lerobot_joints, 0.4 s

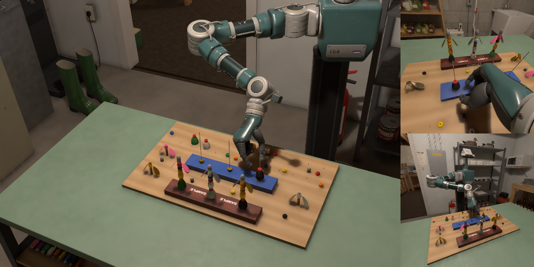R joints 89 73 -101 119 -144 63 -55, 566 -284 77, 41 33 -85, 63 -78 0, 16, tips 15 25 124, 15 69 125, 7 43 70, -10 40 62, -21 39 56. Torso joints 622. Base. Camera 1659 -247 1054, -77 -14 -62, -13 99 -6
{"j1.pos": 88.8, "j2.pos": 73.0, "j3.pos": -101.0, "j4.pos": 119.1, "j5.pos": -143.7, "j6.pos": 63.4, "j7.pos": -55.3, "grip.pos": 17, "thumb_x.pos": 15.0, "thumb_y.pos": 24.6, "thumb_z.pos": 123.8, "index_x.pos": 15.1, "index_y.pos": 69.0, "index_z.pos": 125.3, "middle_x.pos": 6.6, "middle_y.pos": 42.9, "middle_z.pos": 69.7, "ring_x.pos": -10.2, "ring_y.pos": 40.3, "ring_z.pos": 61.8, "little_x.pos": -21.3, "little_y.pos": 39.3, "little_z.pos": 55.7, "t1.pos": 622.2, "forward.pos": 0.0, "left.pos": 0.0, "turn_left.pos": 0.0}

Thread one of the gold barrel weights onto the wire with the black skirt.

{"j1.pos": 87.2, "j2.pos": 80.3, "j3.pos": -101.3, "j4.pos": 131.9, "j5.pos": -144.0, "j6.pos": 74.7, "j7.pos": -55.0, "grip.pos": 18, "thumb_x.pos": 15.1, "thumb_y.pos": 24.0, "thumb_z.pos": 123.8, "index_x.pos": 15.2, "index_y.pos": 69.7, "index_z.pos": 125.2, "middle_x.pos": 6.6, "middle_y.pos": 43.0, "middle_z.pos": 73.0, "ring_x.pos": -10.2, "ring_y.pos": 40.4, "ring_z.pos": 65.0, "little_x.pos": -21.3, "little_y.pos": 39.2, "little_z.pos": 58.6, "t1.pos": 622.2, "forward.pos": 0.0, "left.pos": 0.0, "turn_left.pos": 0.0}
